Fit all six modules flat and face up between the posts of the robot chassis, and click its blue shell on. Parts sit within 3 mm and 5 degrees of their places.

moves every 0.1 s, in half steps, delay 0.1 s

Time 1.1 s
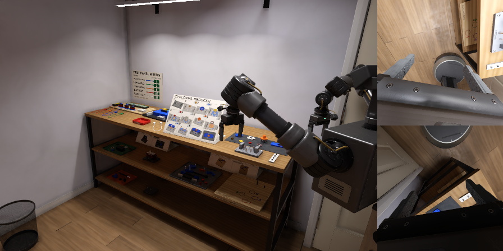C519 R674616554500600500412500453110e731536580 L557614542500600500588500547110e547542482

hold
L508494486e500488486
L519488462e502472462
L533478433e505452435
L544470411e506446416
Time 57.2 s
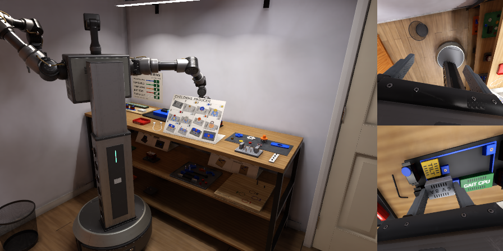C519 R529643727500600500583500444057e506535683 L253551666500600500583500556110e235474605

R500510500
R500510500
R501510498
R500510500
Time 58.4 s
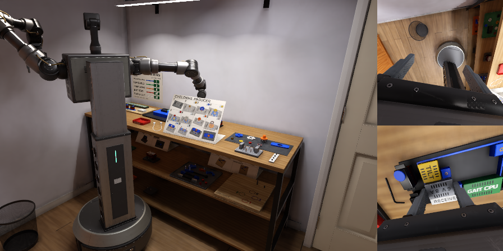C519 R529650727500600500583500444057e506540685 L253551666500600500583500556110e235473606

hold
hold
hold
hold
R497476500
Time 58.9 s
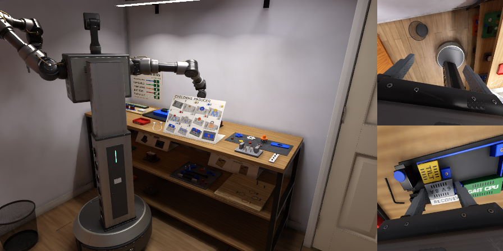C519 R529650727500600500583500444063e506541685 L253551666500600500583500556110e235473606

R494454505
R475444524
R452452547500498500471
R428470574500496500500e495492538
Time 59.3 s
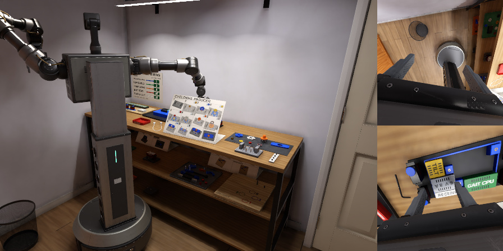C519 R526642730500600501583500443063e506536684 L253551666500600500583500556110e235473606

R410486588499494502500e494506553
R392496585499494502500e494512557
R381500570500494500500e492510553
R374500545500494500500e491514543
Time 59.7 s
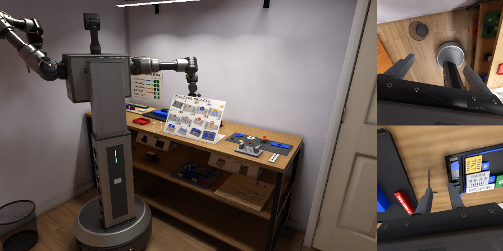C519 R508639745500600500585500447034e505536693 L253551666500600500583500556110e235473605

R369500525500494500500
R380500510
R397504503499496502500
R423512501499496502500
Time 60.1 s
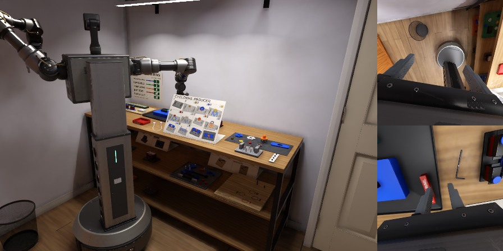C519 R484639750500600500586500449034e503538701 L253551666500600500583500556110e235474605

R447516502
R473512500
hold
R498500499
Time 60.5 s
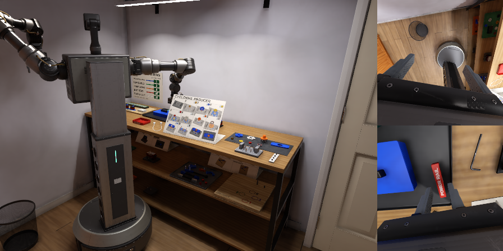C519 R474642750500600500587500451034e501539707 L253551666500600500583500556110e235474605

hold
hold
R499522502
R499546502
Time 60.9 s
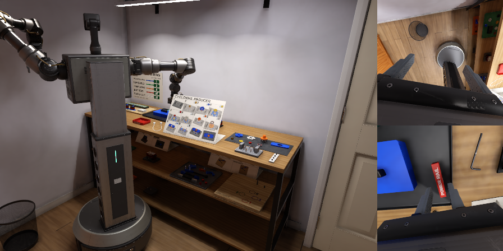C519 R474642750500600500587500451034e501539707 L253551666500600500583500556110e235474605

R500556500e491516526 Le498500499
R502546501
R500528500
R501514498
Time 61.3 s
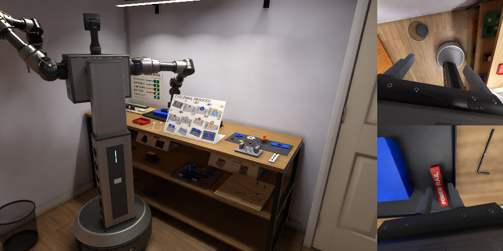C519 R474652750500600500587500451034e499541711 L253551666500600500583500556110e235474605

hold
hold
hold
R500500500500500500474
hold
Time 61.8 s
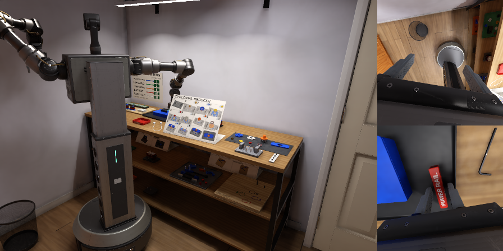C519 R474652750500600500587500451034e499541712 L253551666500600500583500556110e235474605

hold
hold
hold
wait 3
R497476500
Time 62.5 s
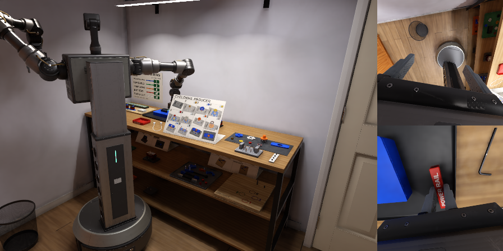C519 R474653750500600500587500451017e499541712 L253551666500600500583500556110e235474605

R500450500
R508434496500504500500
R520432492500512500500
R546444486500530500500e519490442
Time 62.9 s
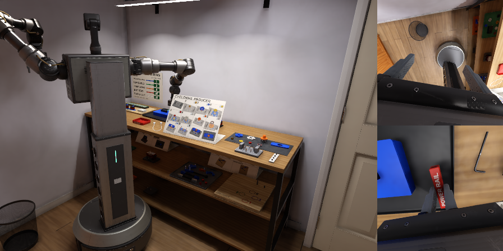C519 R475645750500600500587500450017e501539708 L253551666500600500583500556110e235474605

R574460479500548500500e519494432
R597478471500562500500e514498432
R606490468500568500500
R609496467500570500500
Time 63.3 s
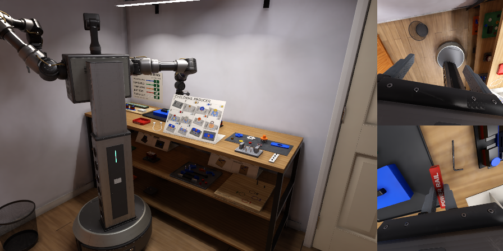C519 R487636746500600500569501428017e504538696 L253551666500600500583500556110e235474605

R612498467500572500500
R612498467500570500500
R612500467500570500500e503510472
R612500467498570499500e503514485
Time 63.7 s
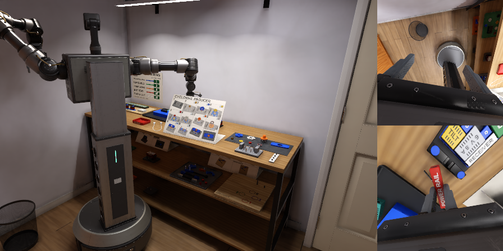C519 R509636740499600501528501404017e506537687 L253551666500600500583500556110e235474605

R609500467498570499500e501516496
R609502467500570497500
R606508468500568497500
R597516471500562497500
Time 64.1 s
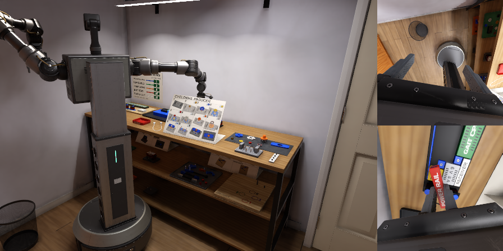C519 R531636734499600500480500402017e506540685 L253551666500600500583500556110e235474605

R579524478500550500500
R555532485500534500500
R533534492500520497500
R514524498500508497500
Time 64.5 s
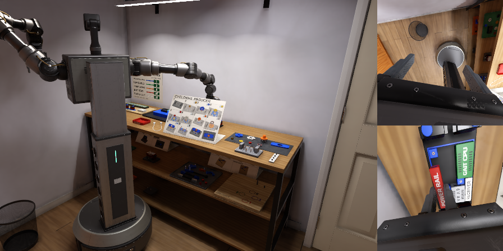C519 R547640729499600500447500415017e505546693 L253551666500600500583500556110e235474605

hold
hold
hold
hold
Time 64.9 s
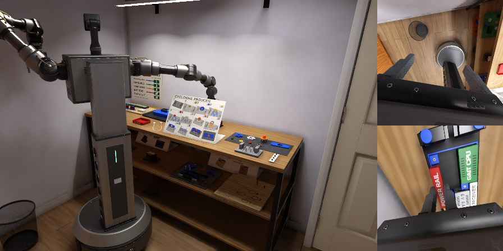C519 R549644729500600500444500417017e504548694 L253551666500600500583500556110e235474605

R500502500
R497504500
R497506500
R497508500500502500500
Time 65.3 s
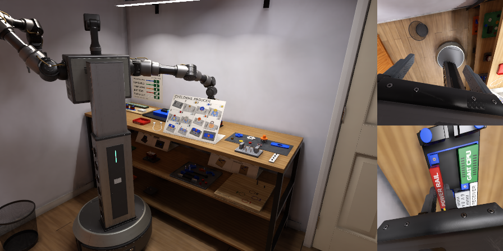C519 R549644729500600500444500417017e504549694 L253551666500600500583500556110e235474605

R500510500
R500510500
R500510500
R500510500
